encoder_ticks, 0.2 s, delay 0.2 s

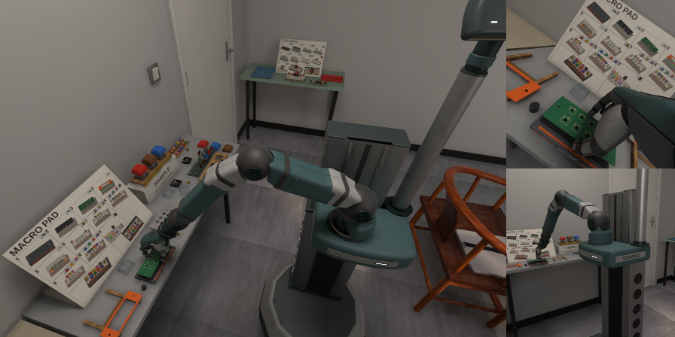R joints 78 58 83 0 17, 221 -665 792, 18 -2 -98, -3 -100 1, 35, tips 15 12 124, 15 79 126, 6 44 67. Torso joints 617. Base. Camera 648 -182 1691, -74 -18 -65, -24 97 1
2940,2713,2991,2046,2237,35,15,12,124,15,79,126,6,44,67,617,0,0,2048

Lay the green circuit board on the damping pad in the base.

2940,2720,2989,2042,2237,19,16,18,125,15,74,125,6,44,68,617,0,0,2048
